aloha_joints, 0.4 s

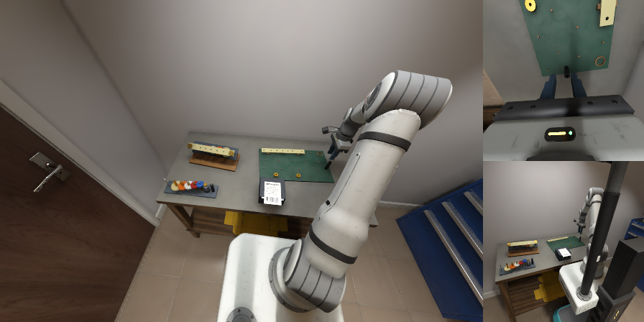R joints 22 39 93 0 48 -114, 596 -220 134, 0 1 -100, 100 3 0, 29. Torso joints 520. Base. Head 8 51. Camera -1 160 746, 63 8 -77, 13 -99 0
[0.391, 0.681, 1.625, 0.006, 0.842, -1.995, 0.26, 0.520, 0.000, 0.000, 0.000, 0.133, 0.885]

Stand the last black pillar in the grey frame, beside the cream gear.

[0.420, 0.758, 1.568, 0.001, 0.817, -2.020, 0.26, 0.520, 0.000, 0.000, 0.000, 0.131, 0.885]
